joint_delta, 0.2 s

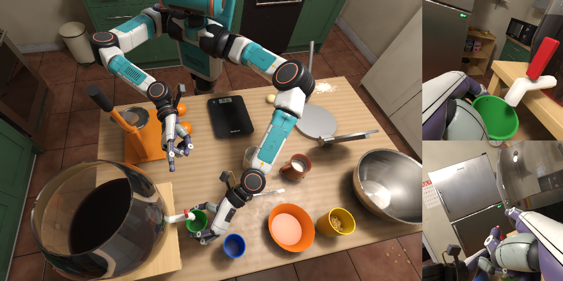R joints 105 1 -91 85 -153 30 -42, 545 338 1141, -2 92 -40, 96 13 25, 0, tips 33 78 95, 26 140 92, 5 29 74, -9 26 71, -20 29 68. L joints -42 125 14 77 42 16 143, 685 429 1008, 45 -70 -55, -84 -54 0, 53, tips 16 -12 123, 21 -79 123, 4 -79 123, -12 -77 119, -28 -76 108. Torso joints 330. Camera 768 523 1694, -44 -26 -86, -55 83 3

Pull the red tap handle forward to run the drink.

R486441500396517463470500t500501501i500500500m500500500r500500500l502501501 L469533476421475637523486t500489498i500506500m500504499r500502501l500500500 T498
